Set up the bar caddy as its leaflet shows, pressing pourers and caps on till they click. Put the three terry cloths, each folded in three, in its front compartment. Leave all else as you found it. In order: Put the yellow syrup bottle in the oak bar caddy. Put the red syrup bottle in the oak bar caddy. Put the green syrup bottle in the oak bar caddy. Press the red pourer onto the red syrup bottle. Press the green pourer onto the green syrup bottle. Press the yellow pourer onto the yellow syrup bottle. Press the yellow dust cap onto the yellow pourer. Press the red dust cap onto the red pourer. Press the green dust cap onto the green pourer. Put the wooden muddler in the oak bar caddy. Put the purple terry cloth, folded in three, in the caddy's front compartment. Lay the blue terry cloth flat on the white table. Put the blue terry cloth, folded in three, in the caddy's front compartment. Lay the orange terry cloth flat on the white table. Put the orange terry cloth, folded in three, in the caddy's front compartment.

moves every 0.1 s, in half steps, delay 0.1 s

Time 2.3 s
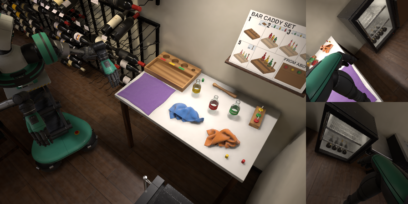C550 R358740393500600499556500417096t515488623i521606624m504606625r487607622l472604602e263713401 L425744494499600500444499583096t515512623i521394624m504394625r487393622l472396602e377747569

hold
B501499502
B504497507
B509495514
B514493521
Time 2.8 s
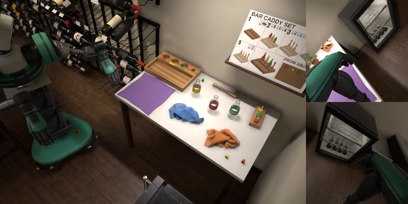C550 R360739393500600499557499418096t515488623i521606624m504606625r487607622l472604602e264713400 L425744495499600500443500582096t515512623i521394624m504394625r487393622l472396602e377747569

B518490528
B522488535
B526486541
B529484547
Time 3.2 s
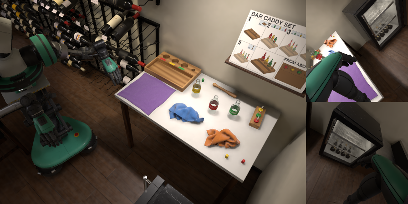C550 R371740392500600499564499423096t515488623i521606624m504606625r487607622l472604602e274713391 L427744499499600500436500577096t515512623i521394624m504394625r487393622l472396602e373747568

B533482552
B536481557
B539479561
B541478565
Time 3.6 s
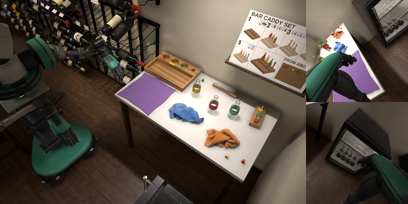C550 R391740392500600499575499434096t515488623i521606624m504606625r487607622l472604602e294713377 L429744506499600500425500566096t515512623i521394624m504394625r487393622l472396602e365747567

B543478567
B544477569
B545477571
B546477572
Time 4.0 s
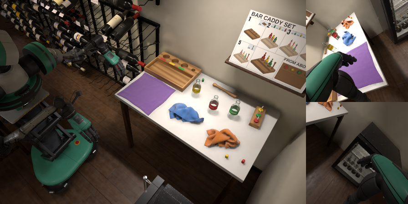C550 R415740396500600499587499450096t515488623i521606624m504606625r487607622l472604602e322713362 L430744516499600500413500550096t515512623i521394624m504394625r487393622l472396602e355747563

B546477571
B545476570
L500500500 B543477568
B542478566
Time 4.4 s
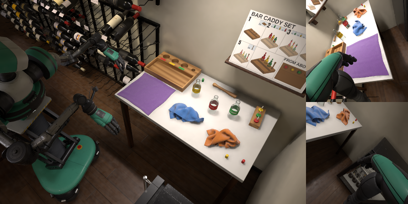C550 R439740406500600499595500469096t515488623i521606624m504606625r487607622l472604602e356713354 L429744526499600500405499531096t515512623i521394624m504394625r487393622l472396602e346747556

B540479562
B537480559
B534482554
B532483549
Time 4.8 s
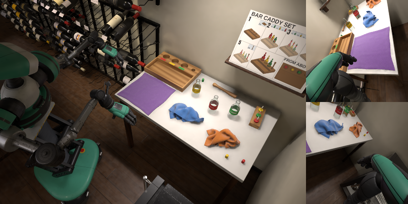C550 R458740418500600499599500487096t515488623i521606624m504606625r487607622l472604602e386713352 L427744535499600500401499513096t515512623i521394624m504394625r487393622l472396602e339747549

B528485543
B523487538
B519489531
B515491524
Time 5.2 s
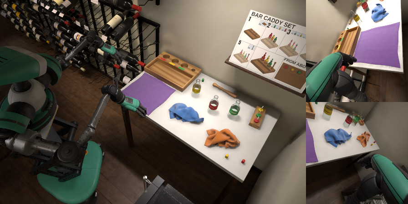C550 R470740428500600499600500499096t515488623i521606624m504606625r487607622l472604602e408713354 L424744540499600500400499501096t515512623i521394624m504394625r487393622l472396602e335747543

B511494517
B506497510
hold
hold
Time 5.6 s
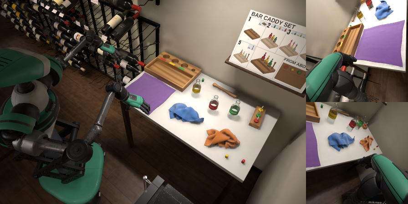C550 R474740432500600499600500504096t515488623i521606624m504606625r487607622l472604602e416713356 L423744542499600500400499496096t515512623i521394624m504394625r487393622l472396602e334747541

hold
hold
hold
hold
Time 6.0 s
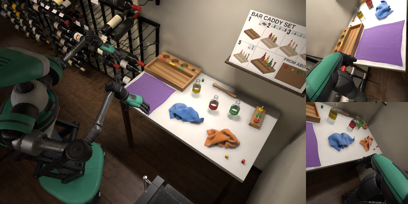C550 R473740432501600499600499504096t515488623i521606624m504606625r487607622l472604602e416713356 L423744542499600500400499496096t515512623i521394624m504394625r487393622l472396602e334747541

hold
hold
hold
R499502503503500501500
